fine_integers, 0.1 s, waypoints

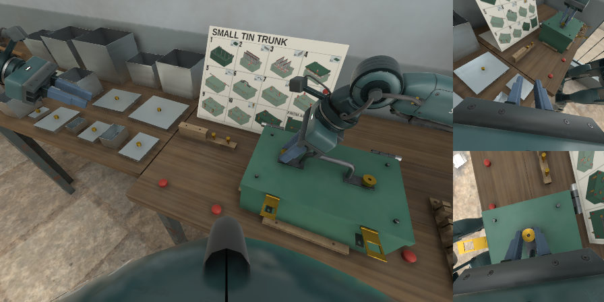R 415 -138 939, 15 39 -91, 93 -38 -1, 24. L 538 352 998, 8 -82 -57, -100 -9 0, 24. Base. Head 0 48. Camera 108 0 1284, 67 0 -74, 0 -100 0
41505,-13827,93884,-23656,-15848,-5070,2438,53766,35156,99752,17294,-15740,9049,2356,0,0,0,0,8395

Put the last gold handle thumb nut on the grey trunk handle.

41474,-13856,93401,-23712,-15913,-5074,0,53766,35152,99754,17318,-15707,9069,2356,-13,-38,-5,11,8385
